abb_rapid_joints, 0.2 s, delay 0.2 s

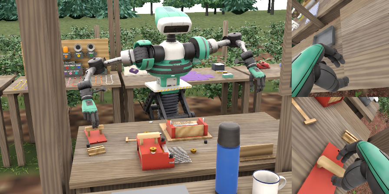R joints 119 118 -120 94 94 -48 -26, 336 -616 911, 0 0 -100, 100 -1 0, 40, tips 15 19 124, 24 74 125, 6 74 125, -10 40 66, -22 39 59. L joints 32 103 -35 126 69 -49 45, 432 377 1008, 0 2 -100, -100 -8 0, 32, tips 15 -23 124, 24 -70 126, 6 -70 125, -10 -40 66, -21 -39 59. Torso joints 293. Base. Camera 1879 -911 1505, -90 35 -28, 37 93 -3
T_ROB_R: MoveAbsJ [118.7,117.6,-120.2,94.0,94.0,-48.1,-26.4], vmax, fine, tool0;
T_ROB_R: g_MoveTo 40.4;
T_ROB_R: Set_thumb [15.1,18.8,124.1];
T_ROB_R: Set_index [23.8,74.3,125.3];
T_ROB_R: Set_middle [6.0,74.3,125.2];
T_ROB_R: Set_ring [-9.8,40.5,65.7];
T_ROB_R: Set_little [-21.5,39.5,59.1];
T_ROB_L: MoveAbsJ [32.4,103.0,-35.2,126.1,68.9,-49.4,45.4], vmax, fine, tool0;
T_ROB_L: g_MoveTo 31.9;
T_ROB_L: Set_thumb [15.0,-23.1,124.4];
T_ROB_L: Set_index [24.1,-70.2,125.8];
T_ROB_L: Set_middle [6.1,-69.9,125.0];
T_ROB_L: Set_ring [-10.0,-40.2,65.6];
T_ROB_L: Set_little [-21.1,-38.9,59.3];
Set_torso [293.1];
Set_base [0.0,0.0,0.0];

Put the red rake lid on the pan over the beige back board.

T_ROB_R: MoveAbsJ [118.6,117.2,-122.6,93.3,94.5,-45.6,-27.1], vmax, fine, tool0;
T_ROB_R: g_MoveTo 13.5;
T_ROB_R: Set_thumb [15.1,33.1,124.2];
T_ROB_R: Set_index [23.8,59.7,125.5];
T_ROB_R: Set_middle [6.0,59.7,125.3];
T_ROB_R: Set_ring [-9.8,40.4,65.6];
T_ROB_R: Set_little [-21.3,39.5,58.8];
T_ROB_L: g_MoveTo 31.8;
T_ROB_L: Set_thumb [15.3,-22.6,124.3];
T_ROB_L: Set_index [24.1,-71.1,125.0];
T_ROB_L: Set_middle [6.1,-70.6,125.0];
T_ROB_L: Set_ring [-10.0,-40.4,65.4];
T_ROB_L: Set_little [-20.7,-38.9,59.2];
Set_base [0.1,-0.1,0.0];
